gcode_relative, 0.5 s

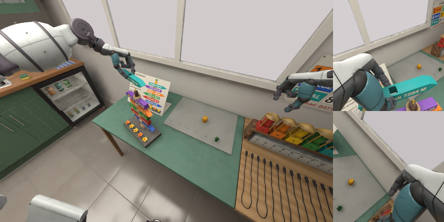R 593 -393 437, -1 1 -100, 99 14 -1, 34, tips 21 20 153, 21 96 155, 9 54 93. L 665 357 447, -20 -32 -93, -85 52 0, 11, tips 23 -37 153, 25 -80 155, 9 -55 79. Base. Head 12 46. Camera 132 18 752, 68 15 -71, 22 -98 0

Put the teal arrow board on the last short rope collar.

T2 G91 G1 X-21.3 Y-17.4 Z-9.7 A0.0 B0.0 C0.0 S0.0
